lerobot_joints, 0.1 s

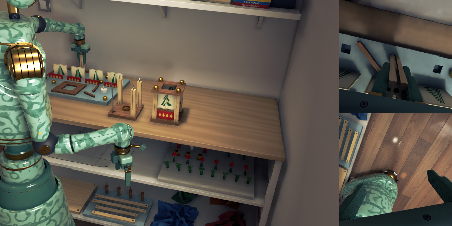R joints 6 -1 11 100 136 123 126, 370 -297 722, 0 0 -100, 0 -100 0, 110. L joints 75 68 -85 46 114 -78 49, 459 677 891, 10 10 -99, 75 -66 0, 22. Torso joints 347. Base. Camera -17 -1366 1625, 43 77 -47, 89 -46 6
{"right_j1.pos": 6.1, "right_j2.pos": -1.5, "right_j3.pos": 11.4, "right_j4.pos": 99.6, "right_j5.pos": 136.2, "right_j6.pos": 122.7, "right_j7.pos": 126.0, "right_grip.pos": 100, "left_j1.pos": 75.1, "left_j2.pos": 67.8, "left_j3.pos": -85.4, "left_j4.pos": 45.7, "left_j5.pos": 113.6, "left_j6.pos": -78.2, "left_j7.pos": 48.8, "left_grip.pos": 20, "t1.pos": 346.8, "forward.pos": 0.0, "left.pos": 0.0, "turn_left.pos": 0.0}

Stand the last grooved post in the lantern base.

{"right_j1.pos": 6.1, "right_j2.pos": -1.4, "right_j3.pos": 11.4, "right_j4.pos": 99.6, "right_j5.pos": 136.2, "right_j6.pos": 122.7, "right_j7.pos": 126.0, "right_grip.pos": 100, "left_j1.pos": 75.3, "left_j2.pos": 67.8, "left_j3.pos": -85.3, "left_j4.pos": 45.6, "left_j5.pos": 113.6, "left_j6.pos": -78.5, "left_j7.pos": 48.8, "left_grip.pos": 0, "t1.pos": 346.8, "forward.pos": 0.0, "left.pos": 0.0, "turn_left.pos": 0.0}
